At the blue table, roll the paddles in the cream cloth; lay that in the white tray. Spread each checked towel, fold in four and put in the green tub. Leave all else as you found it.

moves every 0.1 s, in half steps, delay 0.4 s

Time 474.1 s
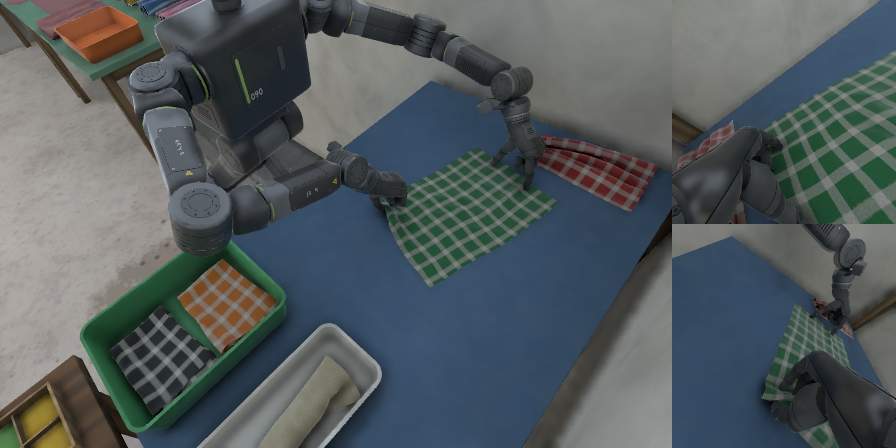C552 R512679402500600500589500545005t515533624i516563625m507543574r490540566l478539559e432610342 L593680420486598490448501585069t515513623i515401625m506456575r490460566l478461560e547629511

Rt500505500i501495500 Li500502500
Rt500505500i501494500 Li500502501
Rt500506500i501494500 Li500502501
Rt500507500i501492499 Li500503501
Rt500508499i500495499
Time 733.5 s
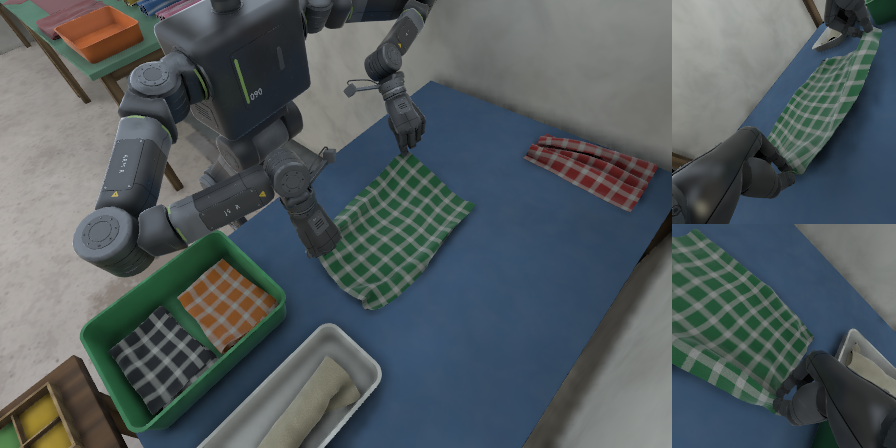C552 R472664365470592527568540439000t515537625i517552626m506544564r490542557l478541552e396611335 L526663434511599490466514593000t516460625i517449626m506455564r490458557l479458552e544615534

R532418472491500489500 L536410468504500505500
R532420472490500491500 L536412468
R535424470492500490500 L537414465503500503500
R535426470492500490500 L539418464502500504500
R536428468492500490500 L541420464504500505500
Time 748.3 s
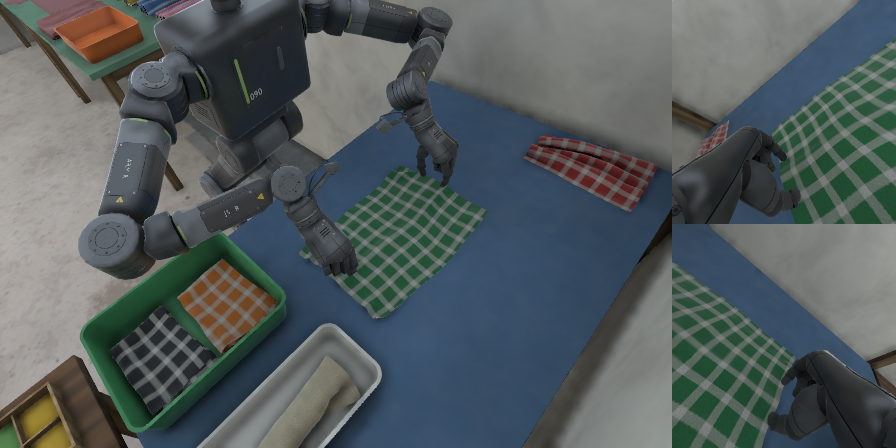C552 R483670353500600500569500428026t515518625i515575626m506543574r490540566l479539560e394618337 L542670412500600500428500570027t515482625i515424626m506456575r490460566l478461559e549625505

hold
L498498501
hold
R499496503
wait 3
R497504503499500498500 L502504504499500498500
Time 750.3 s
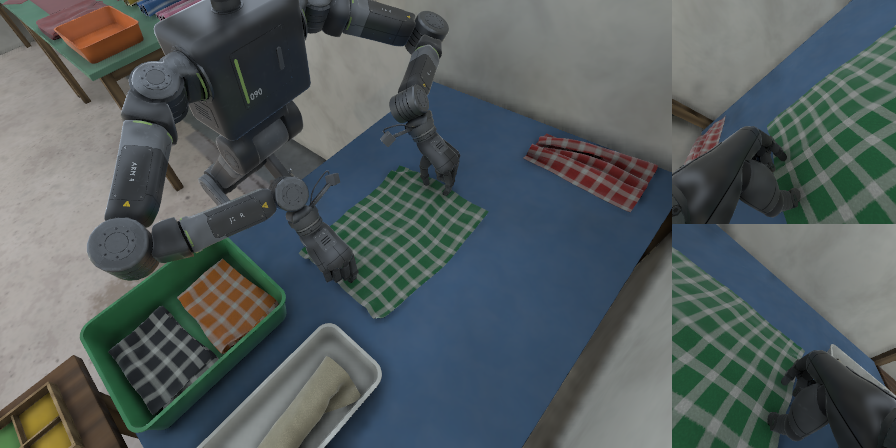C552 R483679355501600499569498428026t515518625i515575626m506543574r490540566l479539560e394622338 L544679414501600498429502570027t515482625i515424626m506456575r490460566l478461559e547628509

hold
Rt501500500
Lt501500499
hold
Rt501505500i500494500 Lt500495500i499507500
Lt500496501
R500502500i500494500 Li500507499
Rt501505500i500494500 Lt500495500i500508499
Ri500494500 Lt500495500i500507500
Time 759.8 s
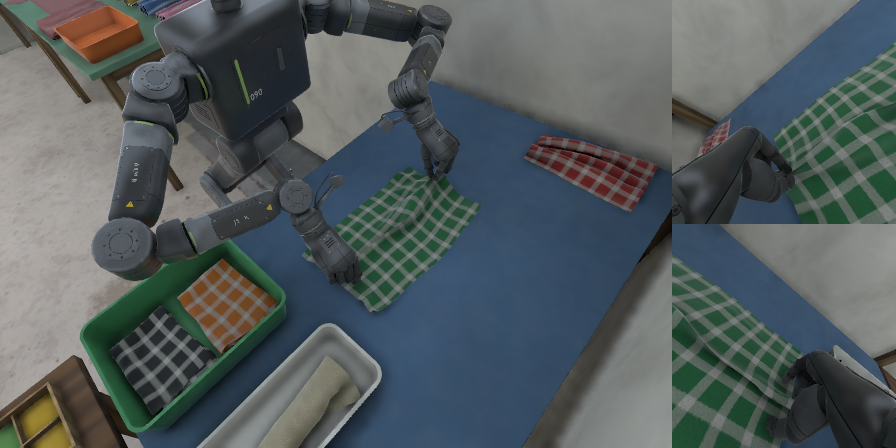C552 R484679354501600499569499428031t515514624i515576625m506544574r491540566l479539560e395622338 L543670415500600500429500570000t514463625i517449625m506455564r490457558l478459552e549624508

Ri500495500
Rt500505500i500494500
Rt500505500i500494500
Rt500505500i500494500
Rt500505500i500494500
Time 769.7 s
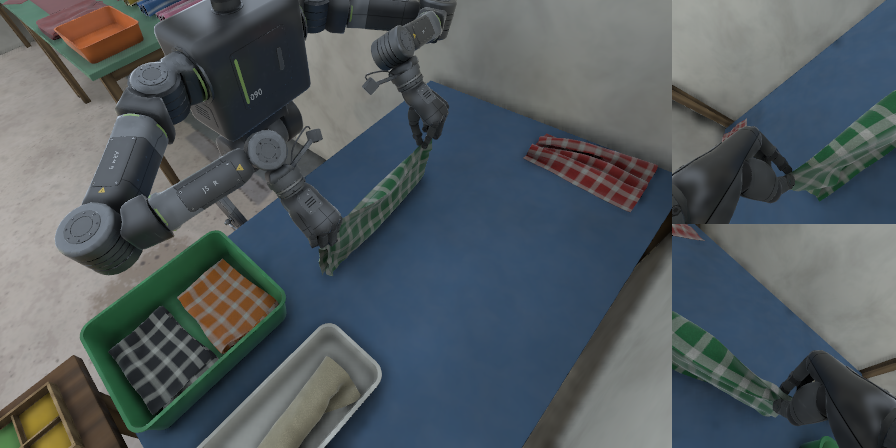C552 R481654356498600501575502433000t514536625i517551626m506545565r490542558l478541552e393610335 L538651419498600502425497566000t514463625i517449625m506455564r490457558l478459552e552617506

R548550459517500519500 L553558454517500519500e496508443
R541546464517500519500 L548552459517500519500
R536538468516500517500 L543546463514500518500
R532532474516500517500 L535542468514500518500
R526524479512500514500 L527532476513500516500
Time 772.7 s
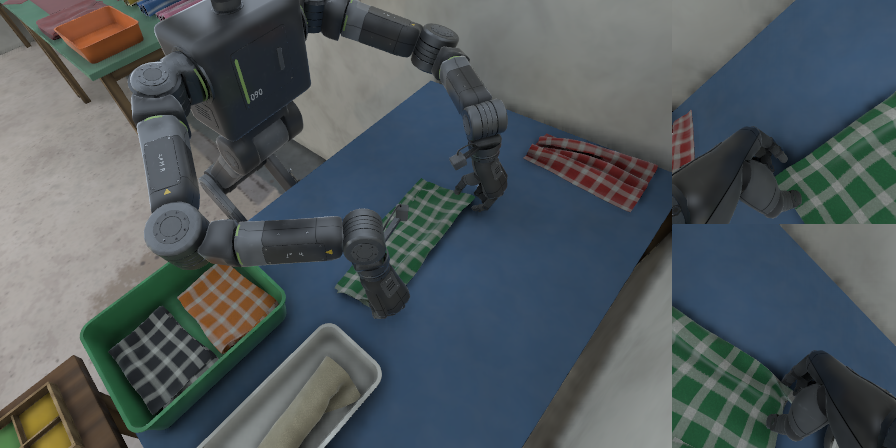C552 R502676337469591528568542440036t515508625i515576627m506543574r490541562l478540557e421617340 L561676399469591528432458561038t515492625i515422626m506457571r490459562l478460556e548622479

R500496500 L499500503499500498500
R500492500497500497500i500509499r500499501 L499496503497500497500i500489498r500501501
R498486501496500495500i500505500 L499490503496500495500r500501501l501501501
R498468505492496490500i500500501e485482491 L499474507492500492500
R499452507490492487500i500493502 L498456510491500489500i499504501
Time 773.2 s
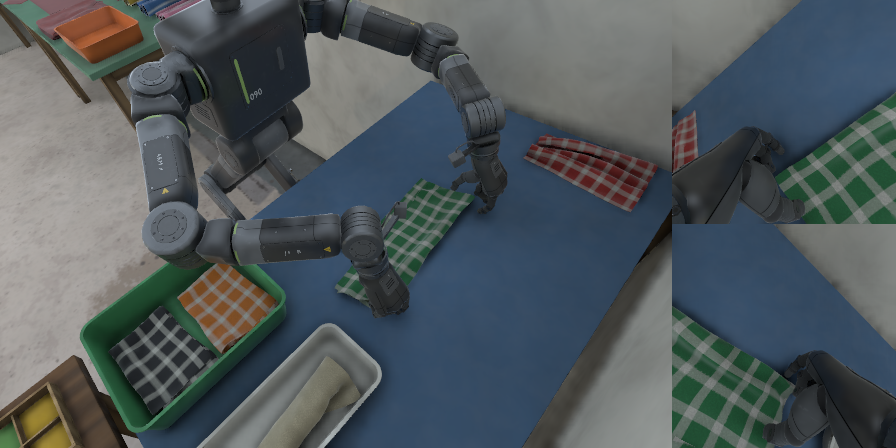C552 R503675337471592526569539439049t515504625i515594624m506544574r490541565l479539559e421617339 L561675399471592526431461561048t515496624i515409625m506456574r490459565l478460559e548622479

R499446509488490486500i500491502 L499448513488500488500i499508502
R499454507491490489500 L500454511490500487500i500508502
R500470504495494493500 L501472508492500492500
Li500502500
Li500501500
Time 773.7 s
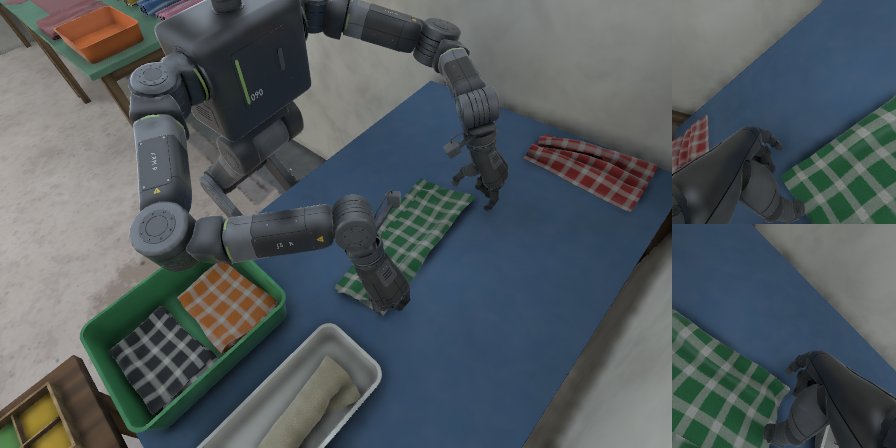C552 R503668337477596519574530440049t515504625i515593625m506544574r490540566l479539560e416613337 L562669400477595520429470563050t515496624i515406625m506456574r490460566l479461560e550620485

hold
L498498501
R500496504499498498500 L499496503
R500496506499494498500 L502496504
R502494510498490496500 L506494508499498498500
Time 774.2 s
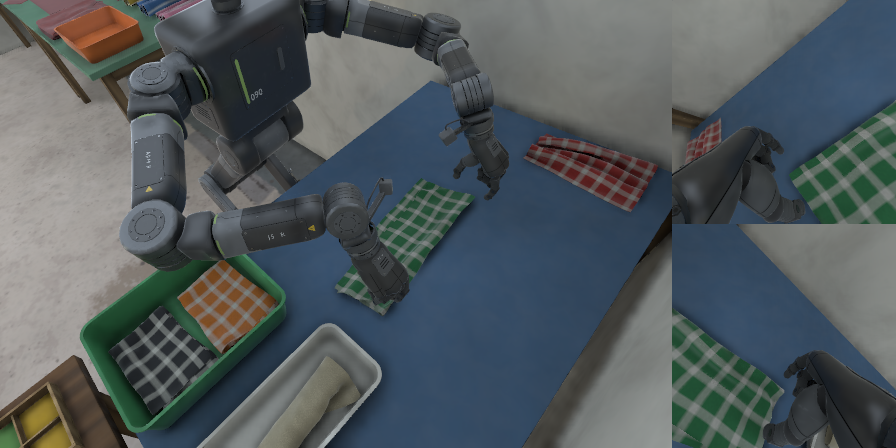C552 R503665338479597516576526441047t515504625i515590626m506544574r490540566l479539560e415612337 L562666400481597517428474564047t515496624i515410626m506456574r490460566l479461560e550619487

R504494516498484496500 L509492511498498496500
R507492523498478494500 L511488517496498495500
R507490527498472494500 L515486522496498495500e506490526
R509490531497468493500 L519486525495498493500
R509490533497466493500 L521484526495496493500
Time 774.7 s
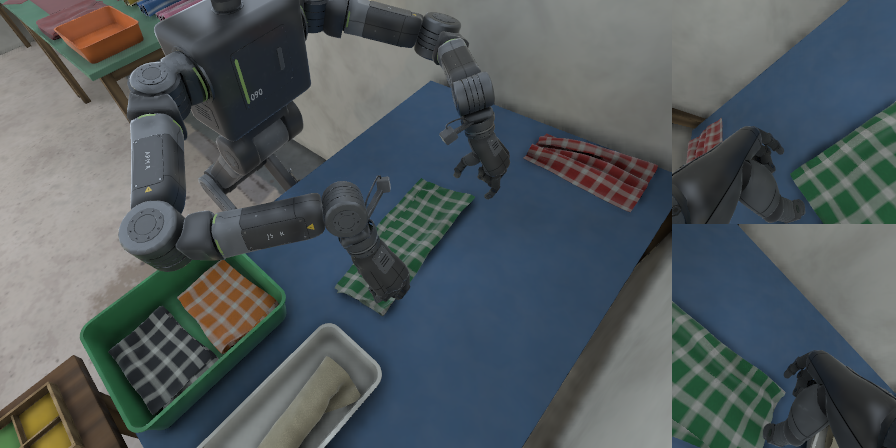C552 R504664339480597514580524446047t515504625i515590626m506544574r490540566l479539560e415612337 L563665401481597517427475564047t515496624i515411626m506456574r490460566l479461560e551619488

R511490537496464491500 L521484526493496494500
R511490537496462491500 L522484528493496494500
R511490537499460492500e502496499 L522486528495496493500
R511490537499460492500 L522486528495496493500
R512492534499462492500 L521486526495496493500
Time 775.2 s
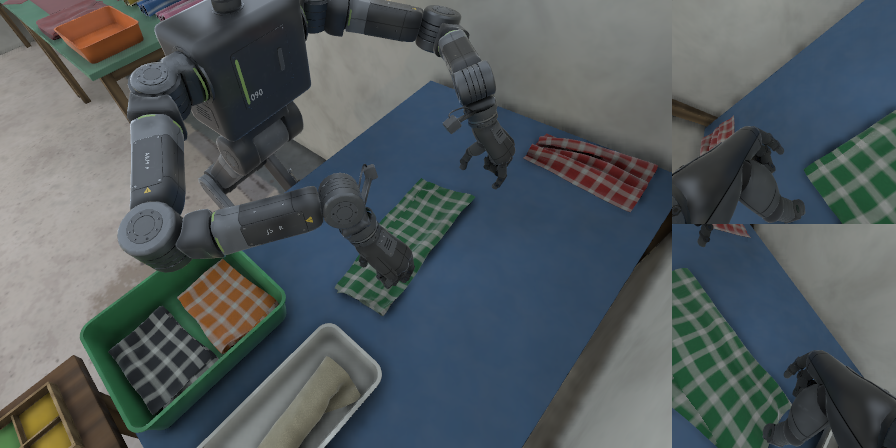C552 R507662346483598506593518469047t515504625i515590626m506544574r490540566l479539560e414613337 L568662407486598512424481563047t515496624i515411626m506456574r490460566l479461560e552617495

R512494534500464494500 L519488525495496493500
R511496532500466494500 L519490525496496495500
R510498530500468496500 L518492523496496495500
R509502531500468496500 L517492521
R509504531502466495500 L517494521498496494500
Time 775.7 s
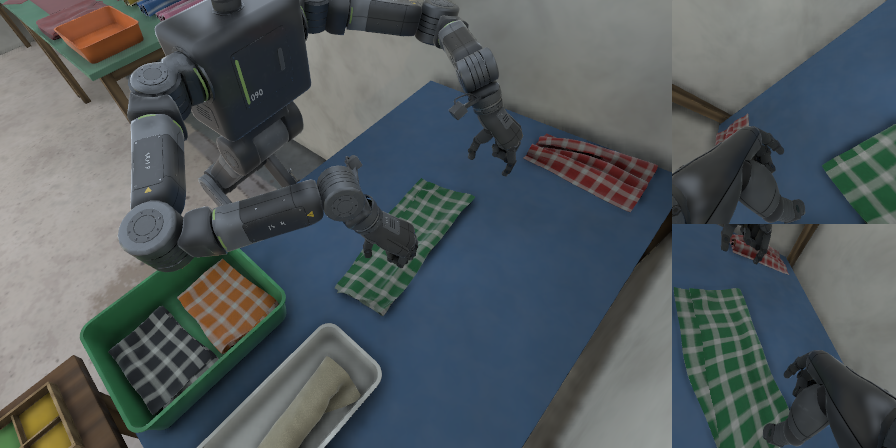C552 R510661354489599500599511500047t515504625i515590626m506544574r490540566l479539560e415613337 L574659412491599507422488561047t515496624i515411626m506456574r490460566l479461560e552616503

R510506535502462495500 L521494524498496494500
R512508534502462495500 L521494524498494494500
R512508534503462497500 L523492523497494497500
R512510534503462497500 L520494522497494497500
R511510532503464497500 L519494520498496496500e499490518
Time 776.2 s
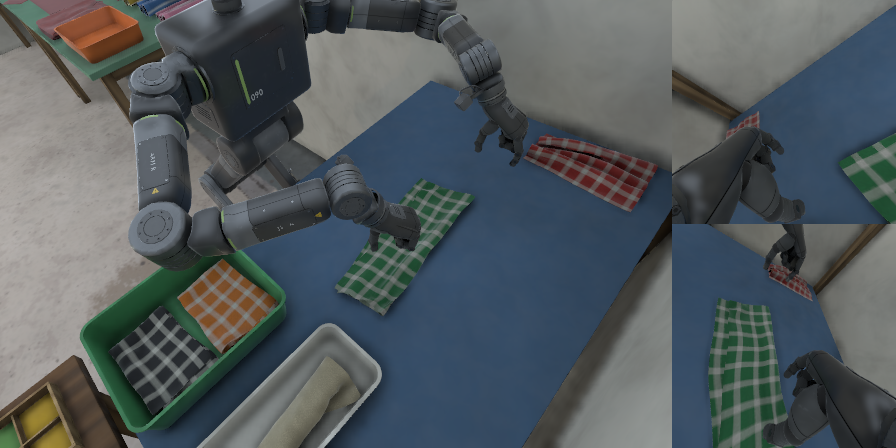C552 R513662362493600498596507529047t515504625i515590626m506544574r490540566l479539560e418615338 L579658418494600504419493559047t515496624i515411626m506456574r490460566l479461560e552616509

R511510532502464495500 L517494521498496494500
R510510528502468495500 L517492519498496494500
R509510527503470497500 L516494517498496496500
R505508524503474497500 L514494514499496498500
R506506519503478497500 L512496512497496499500
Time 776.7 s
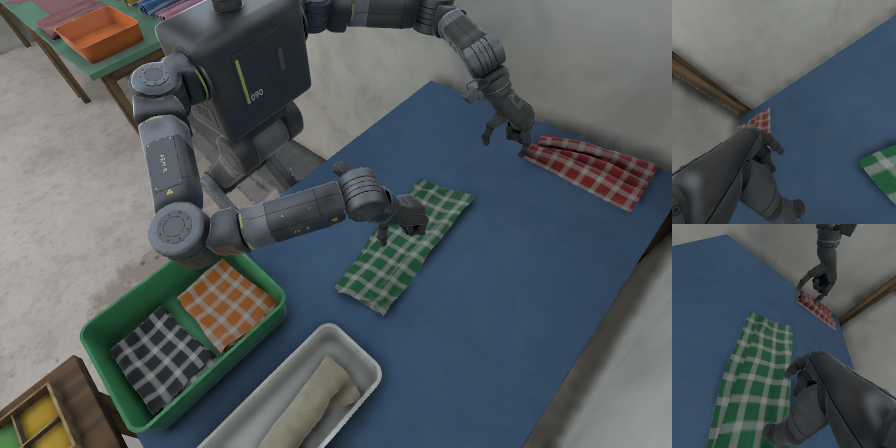C552 R517664370497600498582504557047t515504625i515590626m506544574r490540566l479539560e424618341 L585657423498600502417497555047t515496624i515411626m506456574r490460566l479461560e551614514

R503506514501484497500e516500507 L506496510
R502504510499488498500 L503496507499498498500
R500500506500492500500
hold
L498498501
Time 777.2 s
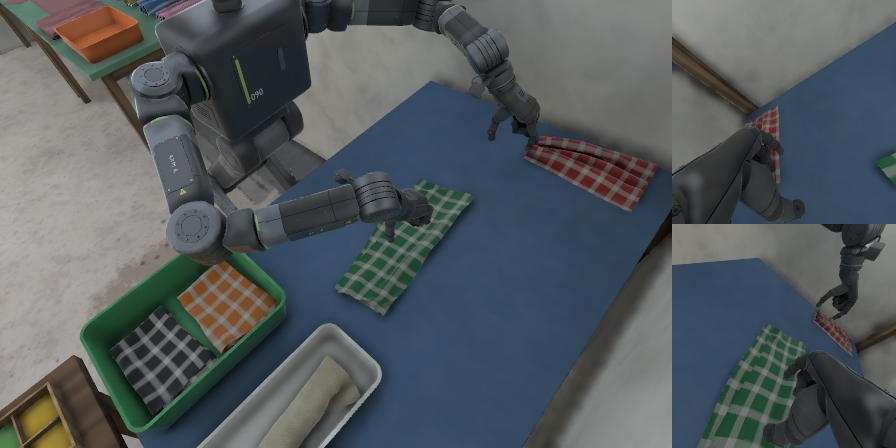C552 R519667375500600500569500573047t515504625i515590626m506544574r490540566l479539560e429621343 L589657426499600500415499553047t515496624i515411626m506456574r490460566l479461560e551614517

hold
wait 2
R496498500
L497496497
R495498498
hold
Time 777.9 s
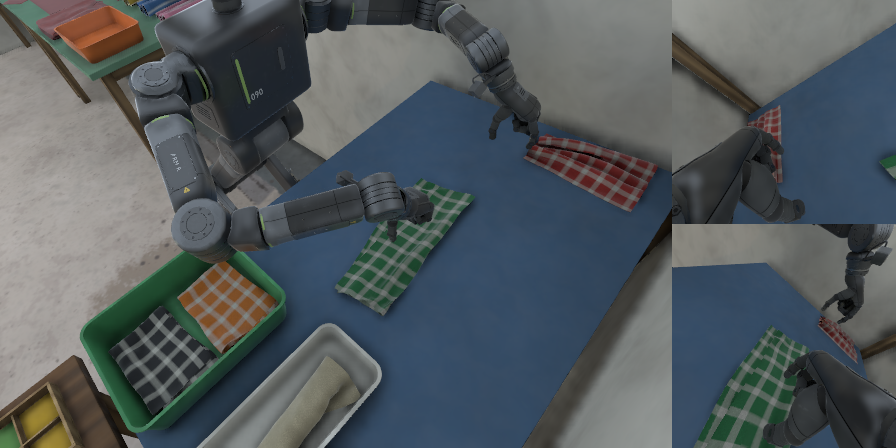C552 R520667376500600500566500575047t515504625i515590626m506544574r490540566l479539560e430620344 L589656427500600500415500552047t515496624i515411626m506456574r490460566l479461560e551614517

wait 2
R500506500
R502516499499496498500
R504528498499494498500
R506534498502492499500
R506538500502494499500
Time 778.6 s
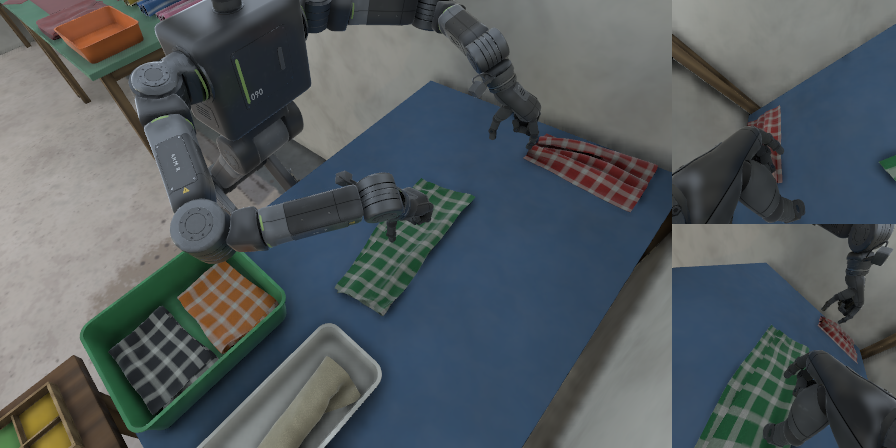C552 R519667376500600500566500575047t515504625i515590626m506544574r490540566l479539560e429620344 L589656426500600500415500552047t515496624i515411626m506456574r490460566l479461560e551614517

R504536498502494499500
R502526499
R497520499
R497512499
R497510499
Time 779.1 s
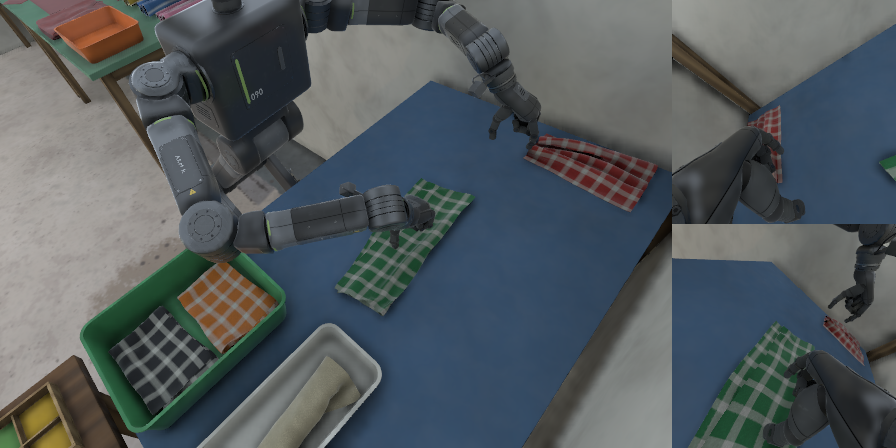C552 R521675376500600501562499578047t515504625i515590626m506544574r490540566l479539560e432625346 L589656426500600500415500552047t515496624i515411626m506456574r490460566l479461560e551614517

hold
hold
Rt500505500i500495500m500500499r500500499l500500499
Rt500507500i500493500m500500497r500500497l500500497
Rt500508500i500493500
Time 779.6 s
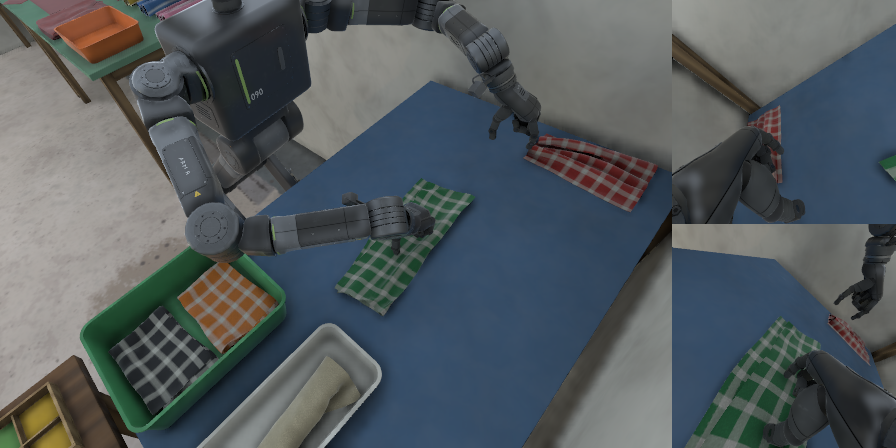C552 R521679375500600501562499579048t515504625i515590626m506544574r490540566l479539560e432627347 L589656426500600500415500552047t515496624i515411626m506456574r490460566l479461560e551614517

Rm500500497r500500497l501500497
Ri500497500m500500497r500500497
Rm500500497r500501498l500501498
Rt500505500i500497500m500500499l500501500
Rt500508500i500494500m500500499r500501499l500500499
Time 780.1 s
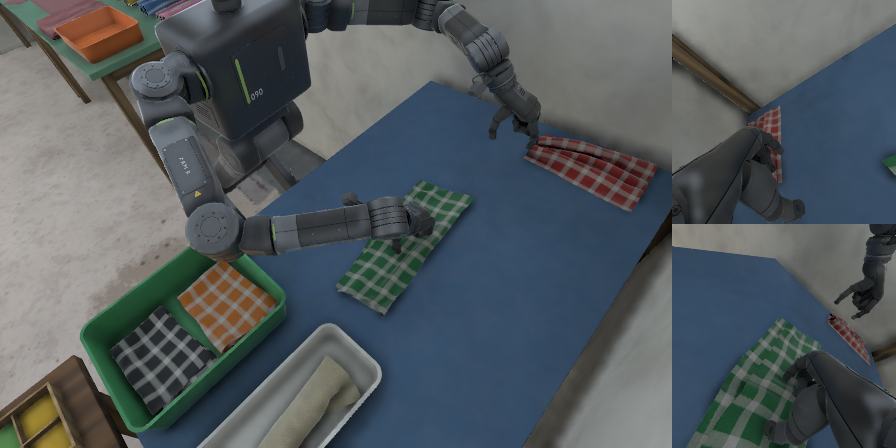C552 R521679375500600500562499579039t515509624i515582626m506544571r490540563l479539556e432627347 L589656426500600500415500552047t515496624i515411626m506456574r490460566l479461560e551614517

Rt501508499i501494499m500500498r500501498l500500499
Rt501509499i501494499m500500497l500501498
Rt500508499i500494499r500501498
Rt500507500i500495500m500501498
Rt500506500i500495500l500500499
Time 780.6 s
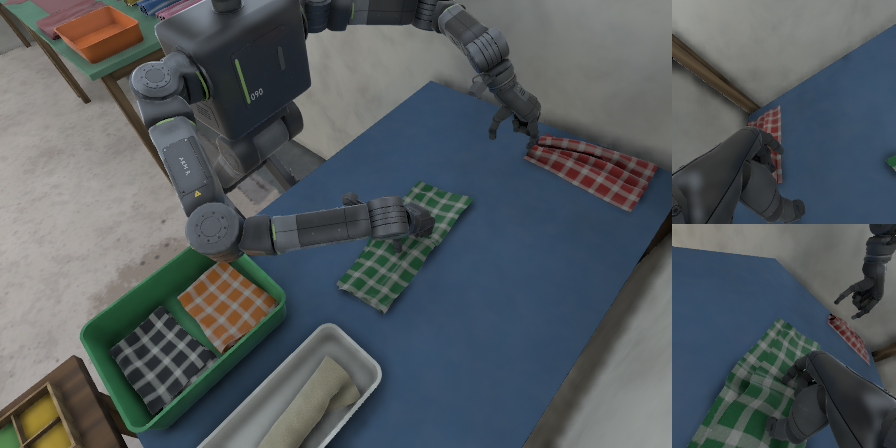C552 R521679375500600500562500579030t515515624i515577625m506544568r490541560l479540554e432627347 L589656426500600500415500552047t515496624i515411626m506456574r490460566l479461560e551614517

Rt500505500i500496500
Rt500506499i500495499r500500499
Rt500506499
Ri500496500
Rt500503500
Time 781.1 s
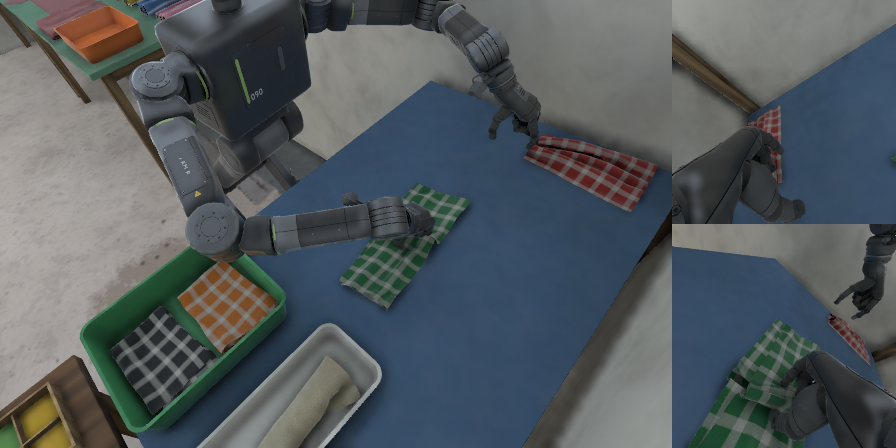C552 R521679375500600500562499579019t515523624i516569625m506545565r490542558l478541553e432627347 L589656426500600500415500552047t515496624i515411626m506456574r490460566l479461560e551614517

Rt500503500i500497500
Rt500504500i500497499
Ri500496500
Rt500503500i500497500
Rt500503500i500497500
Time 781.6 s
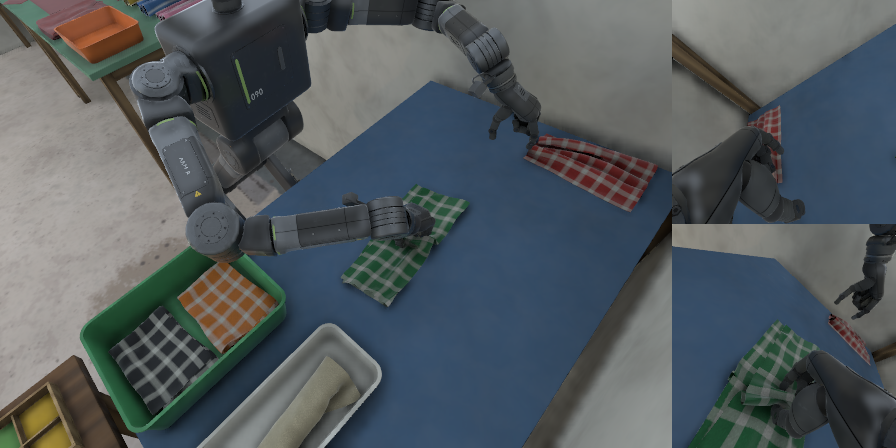C552 R521679375500600501562499579011t515529623i516565625m506545564r490542557l478541552e432627347 L589656426500600500415500552047t515496624i515411626m506456574r490460566l479461560e551614517

Rt501504499i501496499
hold
Ri500497499
Rt500502500
hold
hold
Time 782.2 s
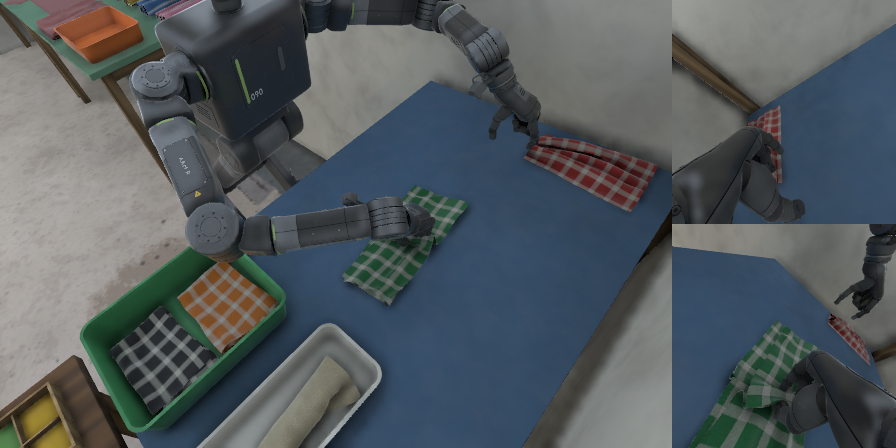C552 R521680375500600501562499579004t515533623i516560624m506545564r490542557l478541552e432627347 L589656427500600500415500552047t515496624i515411626m506456574r490460566l479461560e551614517

Ri500498500
Rt500502500
hold
Ri500497500
Rt500503500
hold
Rt500504499i500496499
Rt500504499
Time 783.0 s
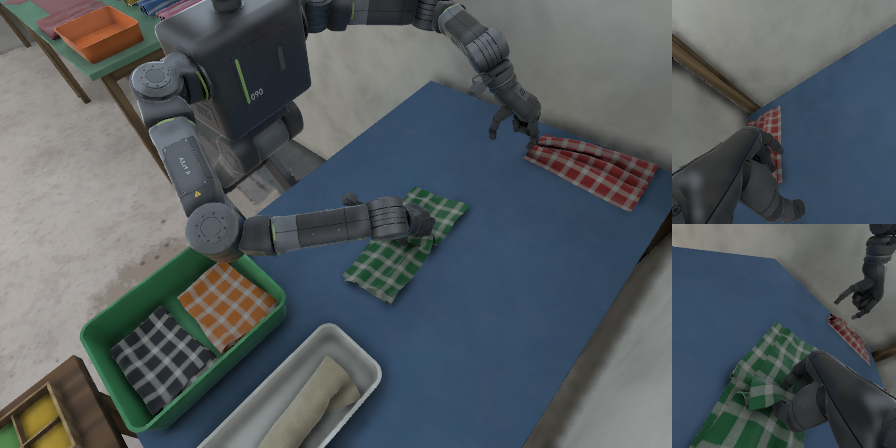C552 R521679375500600501562499579001t515535623i516558624m506545564r490542557l478541552e432627347 L589656427500600500415500552047t515496624i515411626m506456574r490460566l479461560e551614517

hold
Rt500504499
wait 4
R498494501
R498486501
R497476499
R497464499498500501500i500497499
R497456499
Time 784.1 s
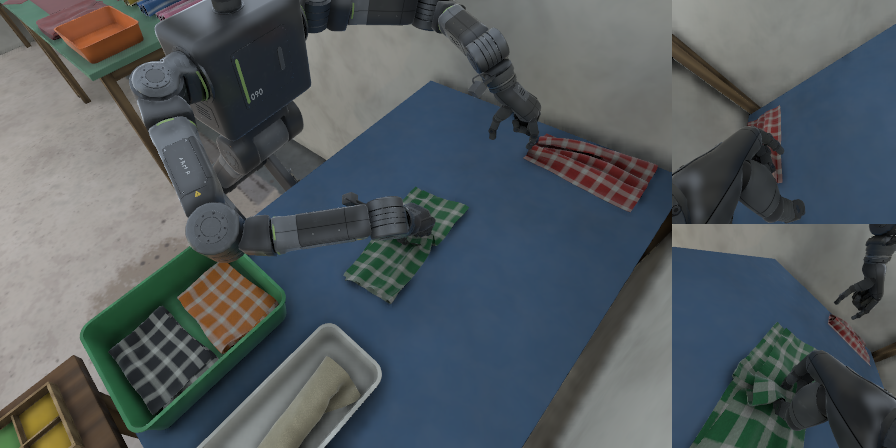C552 R521679375500600501562499579000t515537623i516557624m506545564r490542557l478541552e432627347 L589656426500600500415500552047t515496624i515411626m506456574r490460566l479461560e551614517

R498450501
R498450501500502500500e501472491
R498448501
R497448499
R496444502500502500500
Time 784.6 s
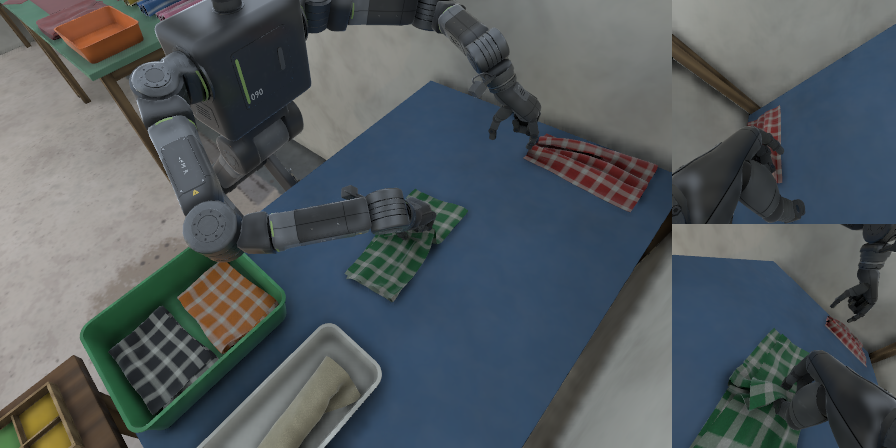C552 R521673375500600500562500579000t515538623i516556624m506545564r490542557l478541552e432623346 L589656426500600500415500552047t515496624i515411626m506456574r490460566l479461560e551614517

R496436500
R495428498500502500500
R497422497500504500500
R497422497
R495424498500504500500e503458492
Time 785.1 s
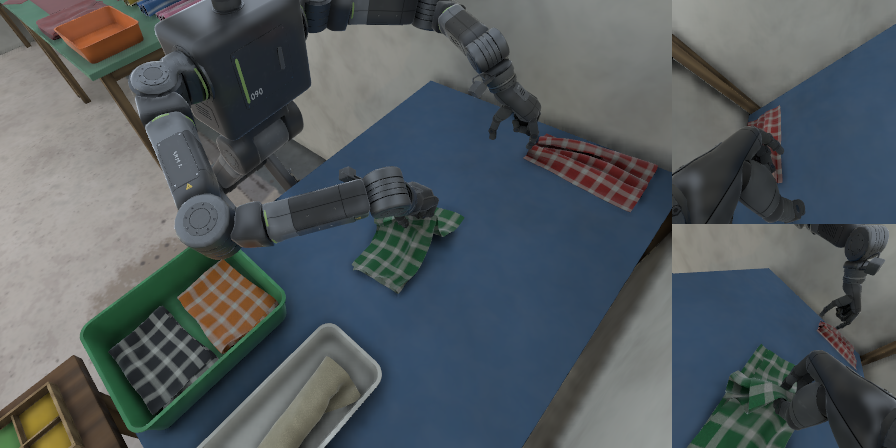C552 R521660376500600500563500578000t515538623i516556624m506545564r490542557l478541552e432616344 L589656426500600500415500552047t515496624i515411626m506456574r490460566l479461560e551613517

R495428498
R495436498500504500500
R496444500
R497458499
R497472499
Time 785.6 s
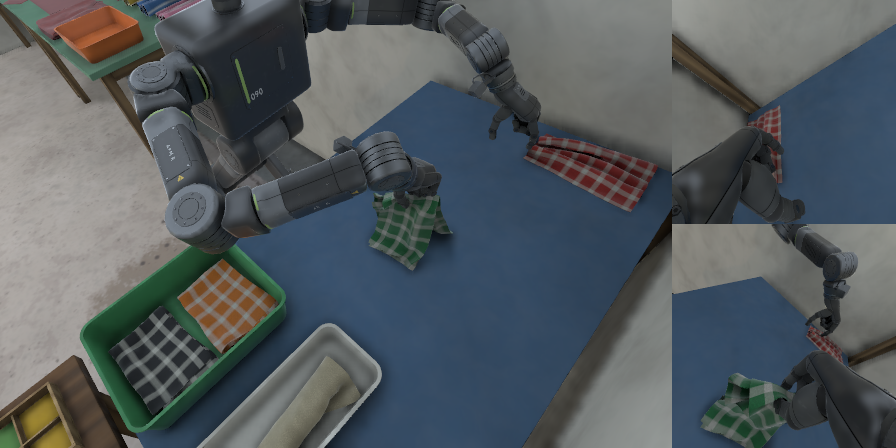C552 R521642375500600499565501576000t515538623i516556624m506545564r490542557l478541552e433607342 L589656426500600500415500552047t515496624i515411626m506456574r490460566l479461560e551614517

R497484499
hold
L496498500
hold
hold
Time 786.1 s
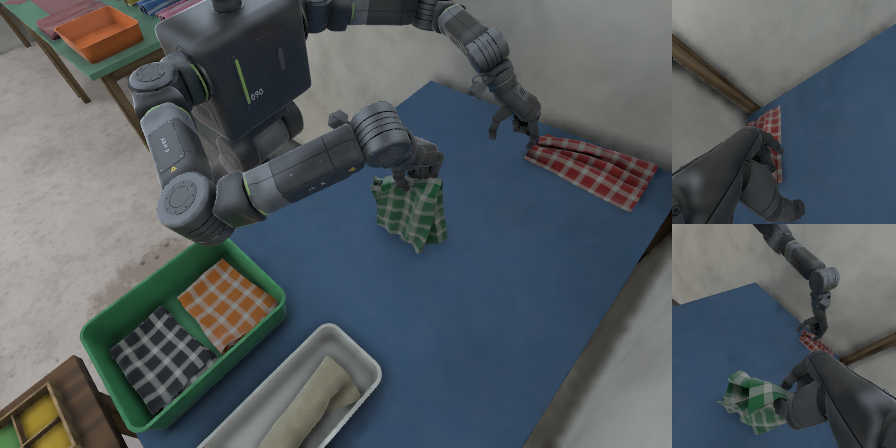C552 R521632375500600499566501575000t515538623i516556624m506545564r490542557l478541552e434603342 L589656426500600500415500552047t515496624i515411626m506456574r490460566l479461560e551614517

hold
hold
hold
hold
hold
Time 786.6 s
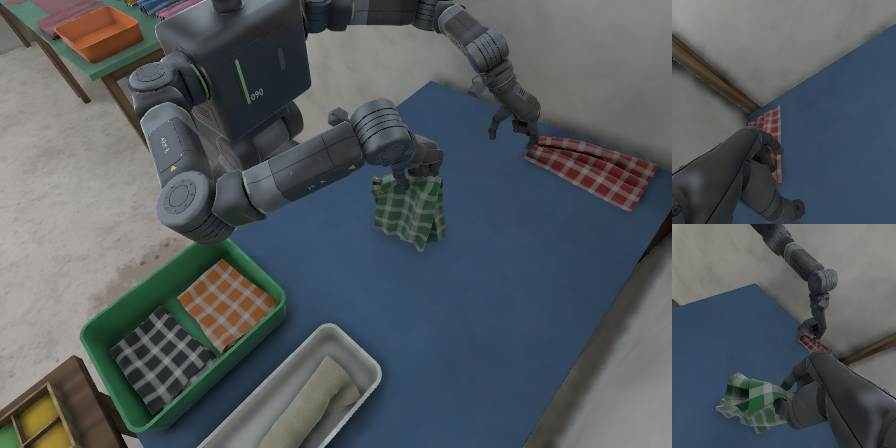C552 R520631375500600500566500575000t515538623i516556624m506545564r490542557l478541552e434603342 L589656426500600500415500552047t515496624i515411626m506456574r490460566l479461560e551614517

hold
hold
hold
hold
hold
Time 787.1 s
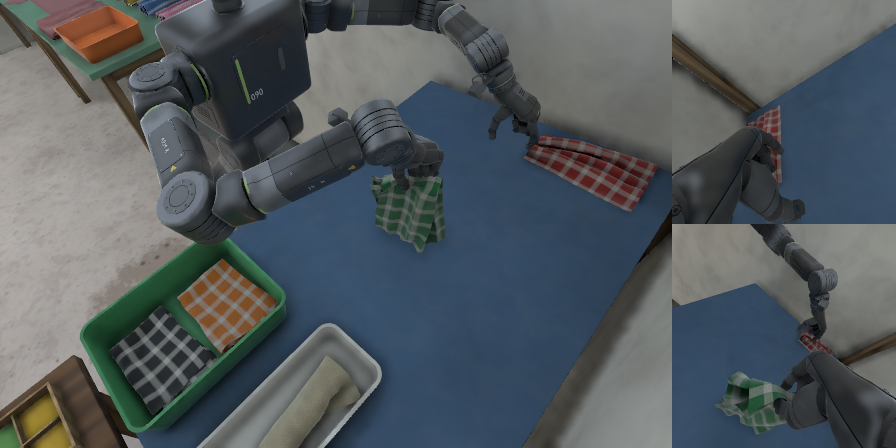C552 R520631375500600500566500575000t515538623i516556624m506545564r490542557l478541552e434603342 L589656426500600500415500552047t515496624i515411626m506456574r490460566l479461560e551614517

hold
hold
hold
hold
hold
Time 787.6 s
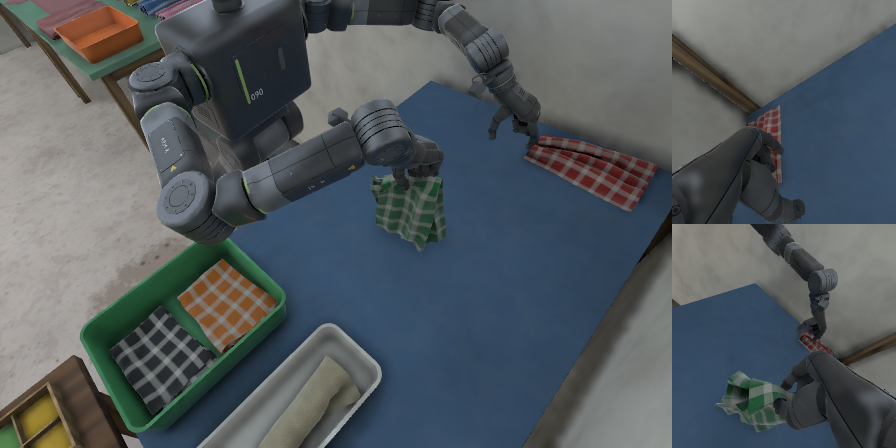C552 R520631375500600500566500575000t515538623i516556624m506545564r490542557l478541552e434603342 L589656426500600500415500552047t515496624i515411626m506456574r490460566l479461560e551614517

hold
hold
hold
hold
hold
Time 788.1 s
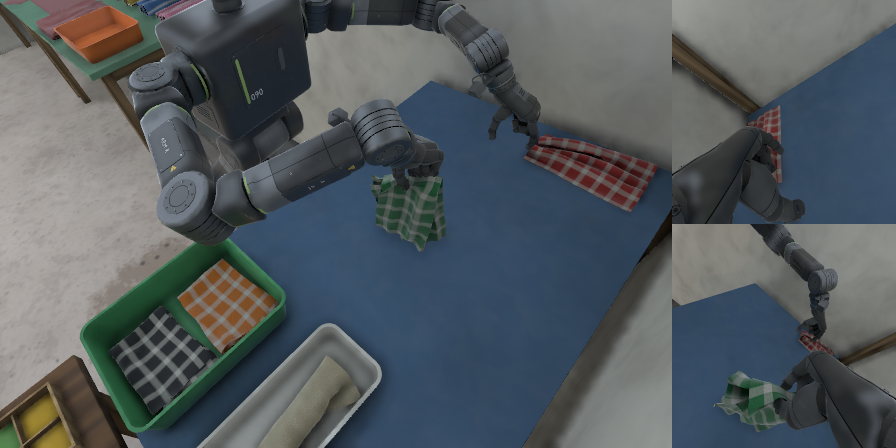C552 R520631375500600500566500575000t515538623i516556624m506545564r490542557l478541552e434603342 L589656426500600500415500552047t515496624i515411626m506456574r490460566l479461560e551614517

hold
hold
hold
R493496494500502500500
R486494488500506500500
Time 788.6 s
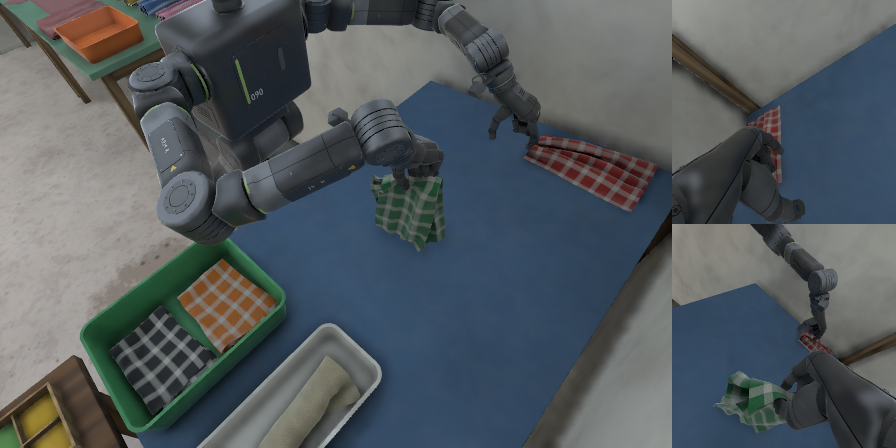C552 R520631375500600500566500575000t515538623i516556624m506545564r490542557l478541552e434603342 L589656426500600500415500552047t515496624i515411626m506456574r490460566l479461560e551614517

R477490477500510500500
R468486465499512498500
R460484451500516500500
R453482444502518499500e441490479
R446482438502522499500
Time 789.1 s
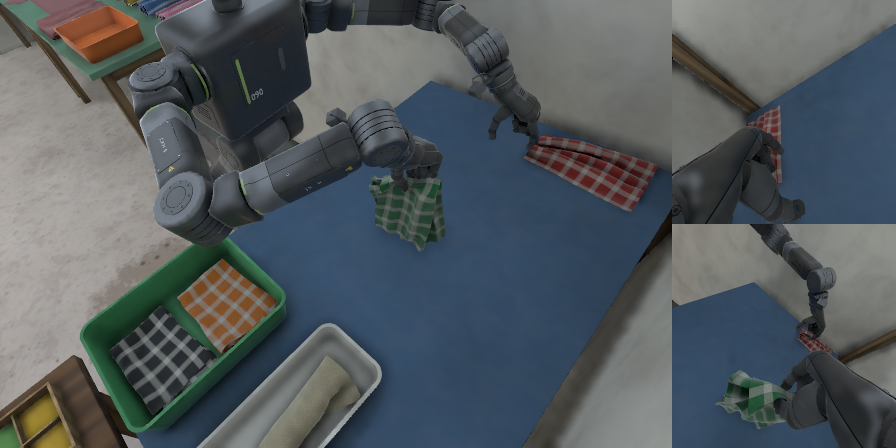C552 R519631373500600500568501573000t515538623i516556624m506545564r490542557l478541552e431603341 L589656426500600500415500552047t515496624i515411626m506456574r490460566l479461560e551614517

R441478429500524500500
R436478425500526500500
R434478419500528500500
R432480420500528500500
R431482418500530500500
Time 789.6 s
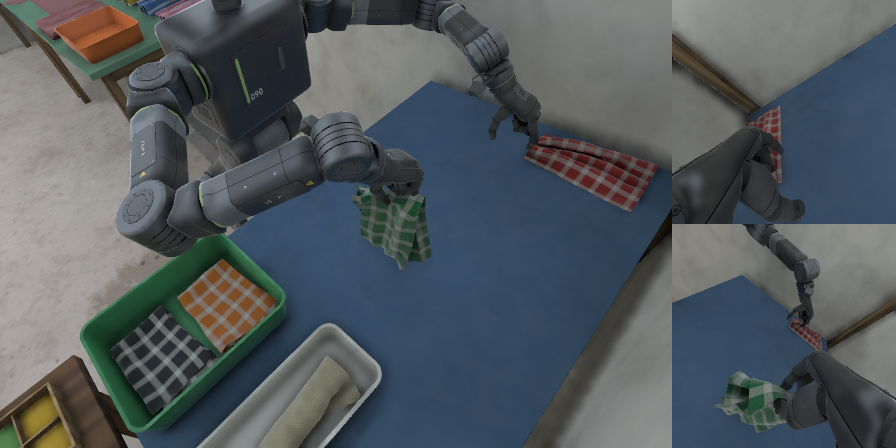C552 R508627359500600500579500561000t515538623i516556624m506545564r490542557l478541552e416601336 L589656426500600500415500552047t515496624i515411626m506456574r490460566l479461560e551613517

R432482420500530500500e425486496
R433486422498530501500
R435488425498528501500
R436492429500528500500
R437494431501528502500
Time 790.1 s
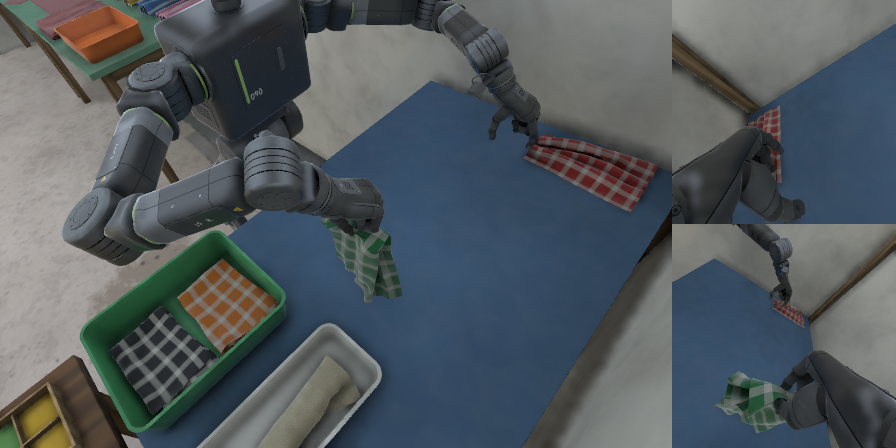C552 R491623339501600500592499540000t515538623i516556624m506545564r490542557l478541552e398600334 L589656426500600500415500552047t515496624i515411626m506456574r490460566l479461560e551614517

R437496431500528500500
R436496429498528501500
R433498426500528500500
R428498426500530500500
R426500427500530500500e450490514
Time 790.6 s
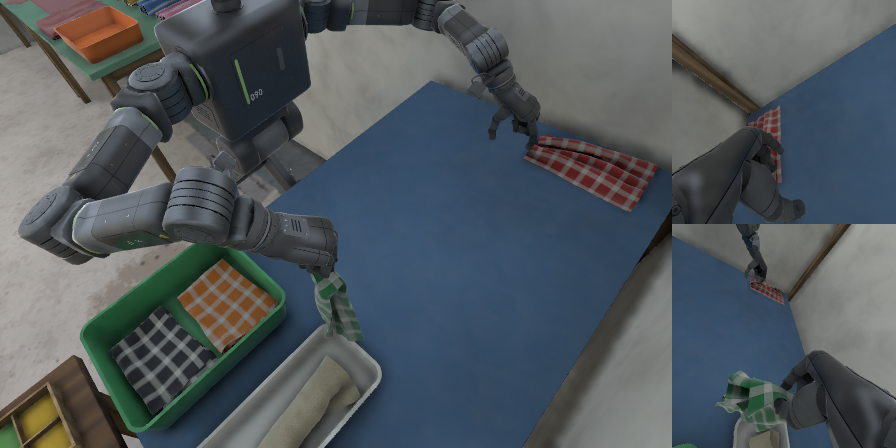C552 R476621321500600500599500517000t515538623i516556624m506545564r490542557l478541552e383599335 L589656426500600500415500552047t515496624i515411626m506456574r490460566l479461560e551614517

R426498425498532501500
R429496428498532501500
R431498431500532500500
R432498435500532500500
R438498444500530500500
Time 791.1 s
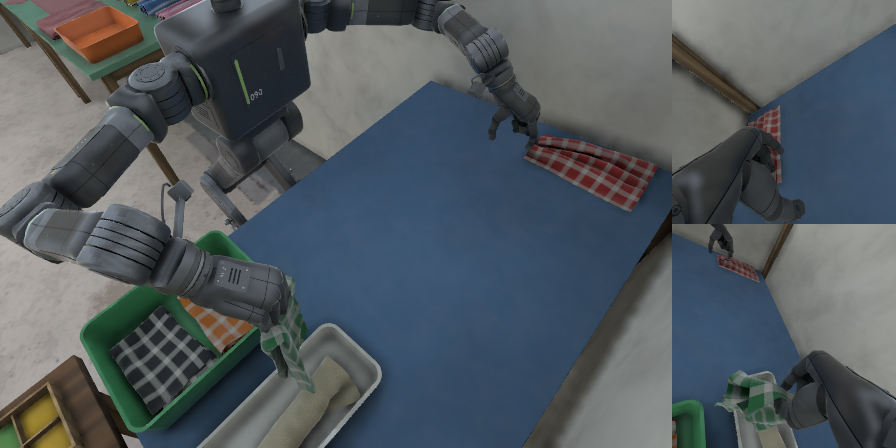C552 R459621303500600500600500492000t515538623i516556624m506545564r490542557l478541552e371597339 L589656426500600500415500552047t515496624i515411626m506456574r490460566l479461560e551614517

R441498451498532501500
R449498460498530501500
R457498470498530501500
R464502480500528500500
R468504490500528500500
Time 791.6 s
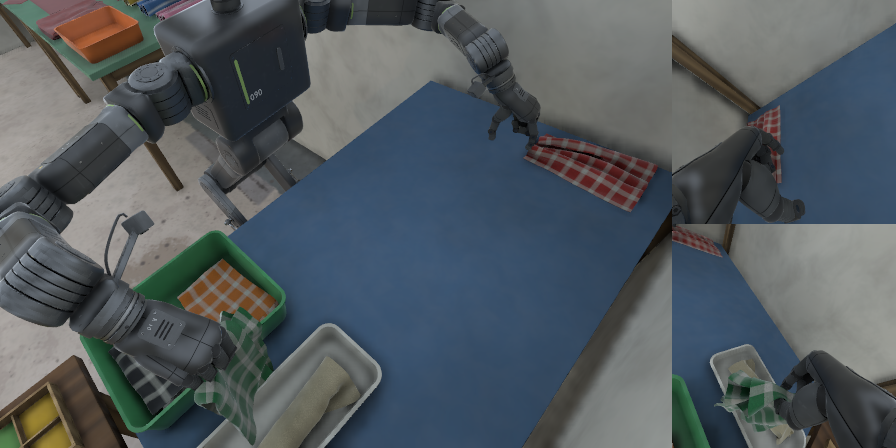C552 R443622288500600500594500466000t515538623i516556624m506545564r490542557l478541552e363597342 L589656426500600500415500552047t515496624i515411626m506456574r490460566l479461560e551614517

R478502498500518500500
R490500502498508501500
hold
hold
R501496502500500500500
